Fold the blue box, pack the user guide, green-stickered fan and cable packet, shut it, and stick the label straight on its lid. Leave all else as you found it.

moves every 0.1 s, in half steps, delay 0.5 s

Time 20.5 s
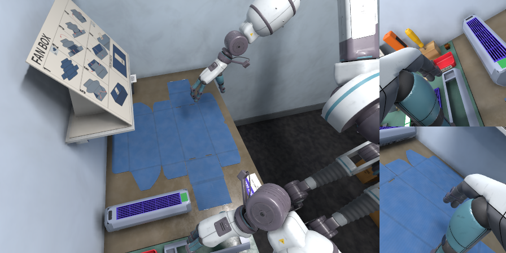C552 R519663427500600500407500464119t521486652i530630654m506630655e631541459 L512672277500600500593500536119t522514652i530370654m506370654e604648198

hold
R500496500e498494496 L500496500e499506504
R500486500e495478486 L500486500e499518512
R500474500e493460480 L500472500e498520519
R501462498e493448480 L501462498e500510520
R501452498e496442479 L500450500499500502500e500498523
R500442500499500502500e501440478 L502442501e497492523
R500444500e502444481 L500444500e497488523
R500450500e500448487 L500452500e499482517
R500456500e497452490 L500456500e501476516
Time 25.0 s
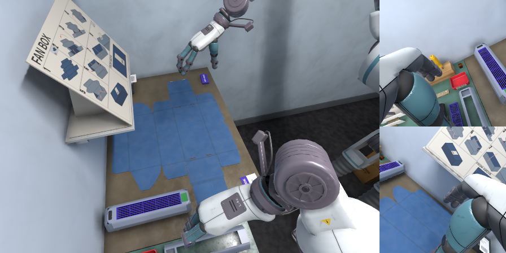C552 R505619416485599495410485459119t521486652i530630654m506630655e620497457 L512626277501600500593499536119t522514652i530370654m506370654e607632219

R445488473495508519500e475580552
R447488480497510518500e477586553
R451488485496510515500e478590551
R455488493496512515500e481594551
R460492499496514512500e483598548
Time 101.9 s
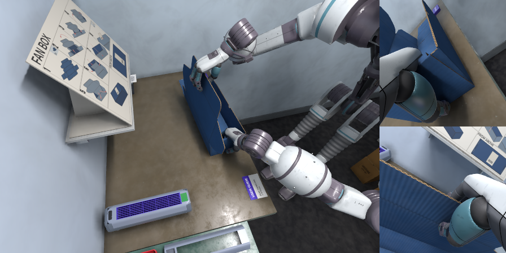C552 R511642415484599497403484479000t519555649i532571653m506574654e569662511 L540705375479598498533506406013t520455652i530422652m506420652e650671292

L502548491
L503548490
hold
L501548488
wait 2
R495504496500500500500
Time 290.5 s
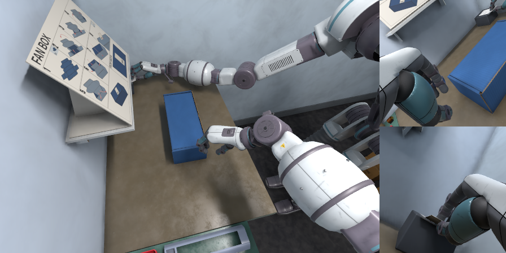C552 R410690493416552486449415492000t522555650i530570654m506572654e571667465 L517658346480598506594521473026t521466653i530419655m505418655e603594232

R503444500
R498444499
R498444499t503523489
R503444500
R510444493e519506525
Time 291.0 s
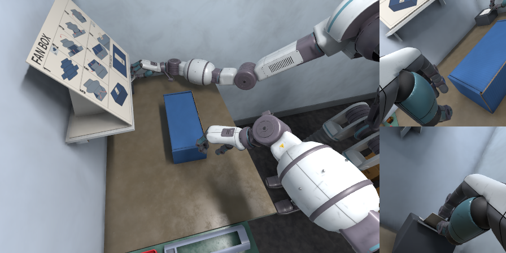C552 R411686493416553487448415492000t522555650i530569654m506570653e573669466 L517658346480598506594521473026t521466653i530419655m505418655e603594232

R527448478
R545452464
R558460451
R563464448
R564466446
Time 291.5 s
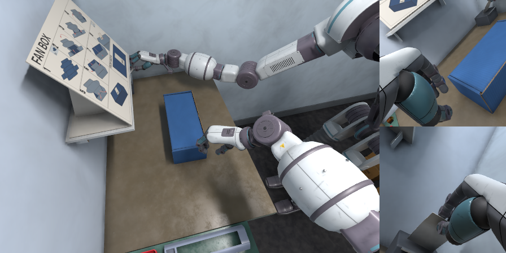C552 R411672493416553487447415492000t522555650i530569654m506570653e576670470 L517658346480598506594521473026t521466653i530419655m505418655e603594232

R561470451
R538480466
hold
hold
hold
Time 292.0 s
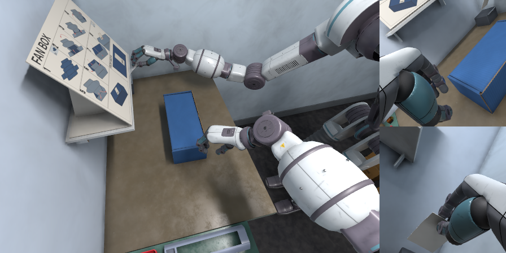C552 R422660484416553487447415492000t522555650i530569654m506570653e589678476 L517658346480598506594521473026t521466653i530419655m505418655e603594232

hold
hold
hold
R502500501
R502500501
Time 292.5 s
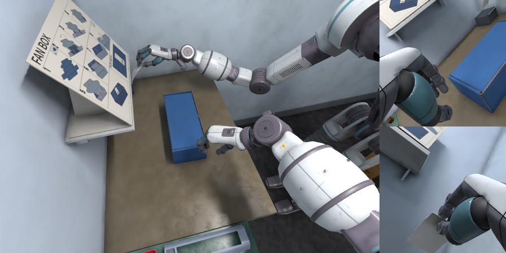C552 R431656477416553487448415492000t522555650i530569654m506570653e595683472 L517658346480598506594521473026t521466653i530419655m505418655e603594232

hold
hold
hold
L497500500 B499500500
L494500501 B498501499
